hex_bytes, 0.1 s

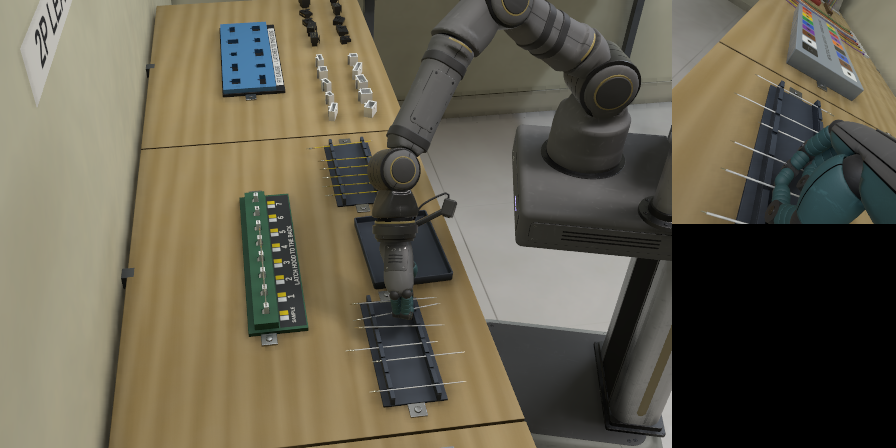R 109 828 812, 19 98 1, -22 5 -98, 0, tips 13 34 90, 16 42 92, 6 37 58. Base. Camera 1647, 0 63 78, 100 0 0

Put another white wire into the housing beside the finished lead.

7FC800800800800800FFF7FE7F2802800800800800800800800800800
